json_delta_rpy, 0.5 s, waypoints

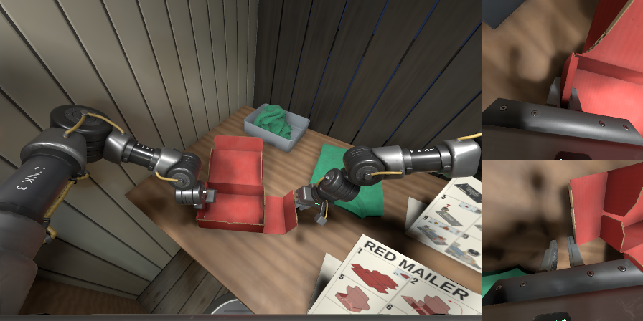R 452 -213 58, 20 28 -94, 3 96 29, 20. L 505 142 27, 44 -2 -90, -6 -100 0, 9. Base. Head 0 48. Camera 127 -1 664, 68 0 -74, 0 -100 0

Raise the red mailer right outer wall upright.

{"right": {"position": {"x": 25.6, "y": 15.6, "z": -27.9}, "rotation": {"roll": -2.8, "pitch": 7.8, "yaw": 4.5}}, "left": {"position": {"x": 1.5, "y": 2.3, "z": -11.5}, "rotation": {"roll": 0.0, "pitch": -3.5, "yaw": 0.2}, "grip": 0.06}}
